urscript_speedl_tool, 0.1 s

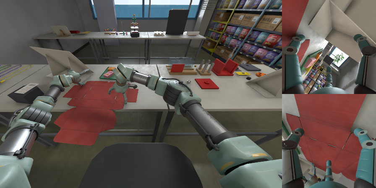R -148 464 504, -22 92 33, -46 20 -86, 140, tips 0 -78 147, 68 39 146, -67 39 147. L -512 428 696, -10 38 92, -88 -47 10, 139, tips 0 78 147, 66 -38 147, -68 -39 146. Base. Head 0 42. Camera 509, 0 68 73, 100 0 0

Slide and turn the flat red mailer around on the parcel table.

speedl(in_tool([0.053, -0.034, -0.013, 0.03, 0.01, 0.07]), a=5) # right
rq_move(3) # right
set_thumb([0.000, 0.000, 0.000]) # right
set_index([0.000, 0.000, 0.000]) # right
set_middle([0.000, 0.000, 0.000]) # right
speedl(in_tool([-0.028, -0.092, -0.007, 0.28, 0.34, 0.06]), a=5) # left
rq_move(1) # left
set_thumb([0.000, 0.000, 0.000]) # left
set_index([0.000, 0.000, 0.000]) # left
set_middle([0.000, 0.000, 0.000]) # left
set_base([0.000, 0.000, 0.00])
set_head([0.00, 0.00])
